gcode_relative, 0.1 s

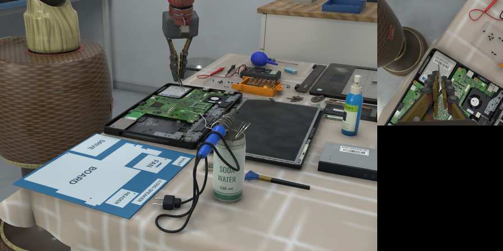R 418 -146 78, -4 24 -97, 98 17 1, 5. Base. Camera 416 -1443 457, 2 92 -39, 100 -2 1

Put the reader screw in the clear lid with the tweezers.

G91 G1 X-13.7 Y-19.1 Z0.0 A0.8 B0.2 C-7.3 S7.6
